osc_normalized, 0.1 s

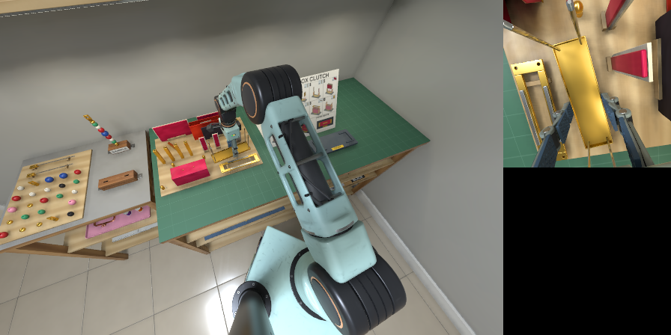R 428 466 31, 0 0 -100, 64 77 0, 55. Base. Camera -18 163 720, 48 21 -85, 40 -91 0

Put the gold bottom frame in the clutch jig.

[0.000, 0.000, 0.087, 0.000, 0.000, 0.000, 0.36, 0.000, 0.000, 0.000]
